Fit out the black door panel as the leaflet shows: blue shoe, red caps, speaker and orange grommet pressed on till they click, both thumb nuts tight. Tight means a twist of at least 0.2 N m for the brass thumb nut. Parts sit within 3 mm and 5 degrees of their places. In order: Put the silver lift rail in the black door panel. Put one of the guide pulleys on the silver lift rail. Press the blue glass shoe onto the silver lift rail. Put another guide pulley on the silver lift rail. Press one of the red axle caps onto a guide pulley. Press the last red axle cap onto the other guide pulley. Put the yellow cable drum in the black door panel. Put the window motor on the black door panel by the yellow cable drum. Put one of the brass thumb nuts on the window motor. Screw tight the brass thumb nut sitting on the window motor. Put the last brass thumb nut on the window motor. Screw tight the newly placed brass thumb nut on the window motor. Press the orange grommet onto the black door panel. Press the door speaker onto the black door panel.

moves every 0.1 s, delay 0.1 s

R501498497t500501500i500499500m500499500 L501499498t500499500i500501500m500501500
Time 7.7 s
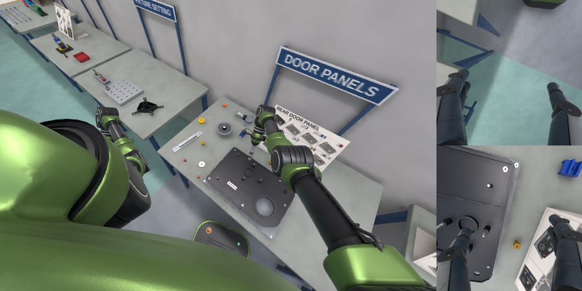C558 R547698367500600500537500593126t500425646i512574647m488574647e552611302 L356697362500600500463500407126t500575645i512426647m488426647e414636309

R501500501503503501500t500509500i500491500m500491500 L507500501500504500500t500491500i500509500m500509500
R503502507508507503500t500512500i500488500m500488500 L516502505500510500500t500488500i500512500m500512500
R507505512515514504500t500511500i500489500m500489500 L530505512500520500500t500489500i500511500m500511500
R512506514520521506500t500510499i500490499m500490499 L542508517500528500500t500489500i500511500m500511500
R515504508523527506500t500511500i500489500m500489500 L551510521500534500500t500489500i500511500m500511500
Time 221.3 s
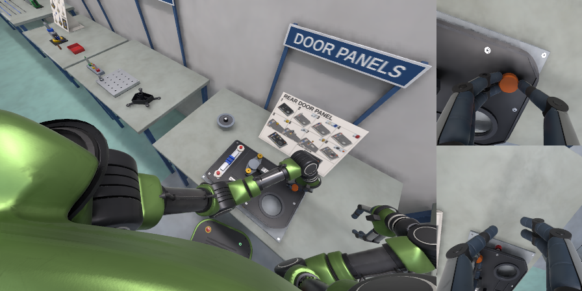C558 R626664263500600500481500402038t500472646i512527647m488527646e554656223 L589690306498600504589504455025t500522645i512480646m488480646e494642280

hold
L498502500
hold
hold
Lt500492498i500507498m500506499
L498501500t500501500i500501500m500501500
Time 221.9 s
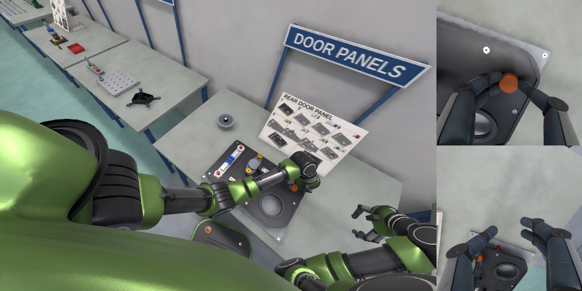C558 R626665264500600500481500402038t500472646i512527647m488527646e555656224 L589690306498600504589503455025t500522645i512480646m488480646e494642281

L499500500t500502500i500499500m500499500
Lt500503500i500498500m500498500
L499499500t500504500i500497499m500496499
L498497499t500506500i500494499m500494499
L498493499t500507501i500495500m500495500
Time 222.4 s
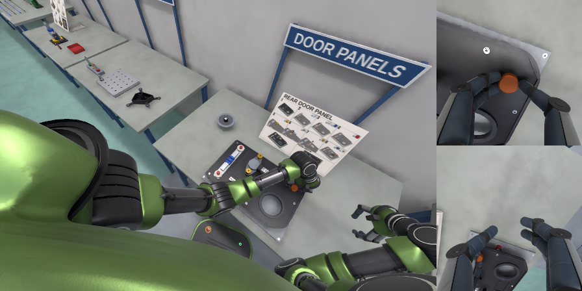C558 R626664263500600500481500402038t500472646i512527647m488527646e554656223 L589690306498600504589504455033t500526645i512476646m488475646e494642281

L498488499t500504500
L498487500498500499500t500501500
L498488500497500498500t500499500
L498492501496500498500i500499500
L498495500
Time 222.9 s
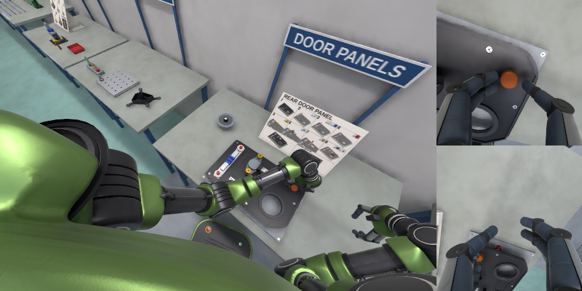C558 R626664263500600500481500402038t500472646i512527647m488527646e554656223 L589686306500600502589501455040t500529645i512473646m488472646e494642281

hold
hold
hold
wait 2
Lt500492500i500508500m500508500
Lt500488500i500512500m500512500
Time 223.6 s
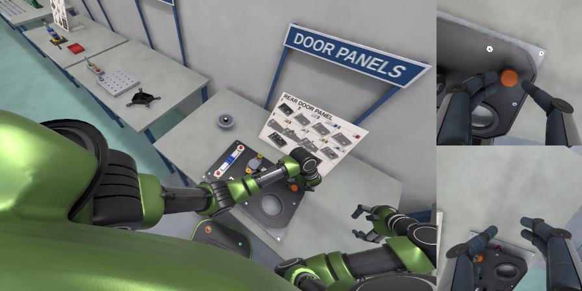C558 R626664263500600500481500402038t500472646i512527647m488527646e554656223 L589686306500600500589500455037t500528646i512473646m488473647e494642281

Lt500488500i500512500m500512500
Lt500495498i500504499m500504499
Lt500484494i500512496m500512496
Lt500495499i500503499m500504499
Lt500486494i500511496m500512496
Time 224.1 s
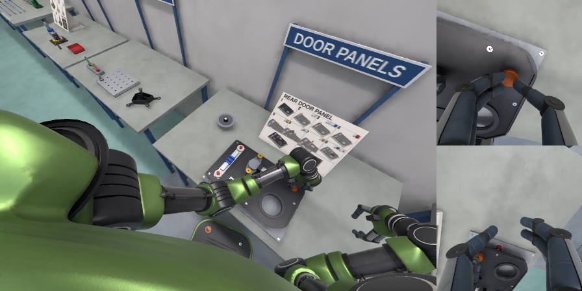C558 R626664263500600500481500402038t500472646i512527647m488527646e554656223 L589686306500600500589500455004t500509642i512488644m488489644e494642281

Lt500506503i500497502m500497502
L499501500
L499506500
L498510500t500504502
L497513500
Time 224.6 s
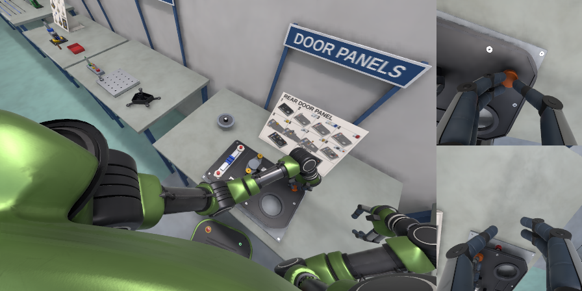C558 R626664263500600500481500402038t500472646i512527647m488527646e554656223 L589687306500600500589500455012t500515645i512486646m488486646e494642281

L496513501
L495517501m500499501
L495519501i500499501
L495518501m500498502
Lt500496499i500500501m500499501
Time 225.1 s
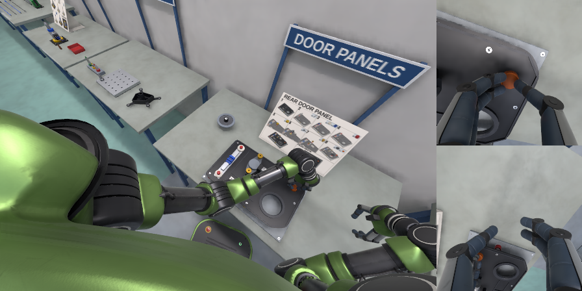C558 R627664264500600500481500402038t500472646i512527647m488527646e556656224 L590688307501600501589499455012t500516645i512487645m488487645e494643283

Lt500494498i500501500m500501500
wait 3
L496510500m500501501
L497503500t500499499i500498501m500497501
L498498499t500507500i500491502m500490502
L499494499t500512501i500486502m500485502
